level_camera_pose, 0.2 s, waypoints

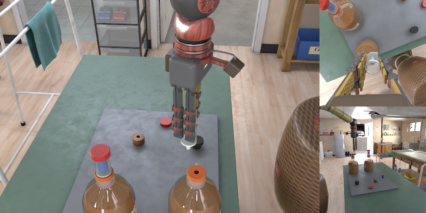R 50 470 541, 0 100 1, 46 -1 89, 32. Camera 799, -1 61 79, 100 2 0
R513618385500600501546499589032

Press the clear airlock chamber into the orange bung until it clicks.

R517618376500600500546500589027
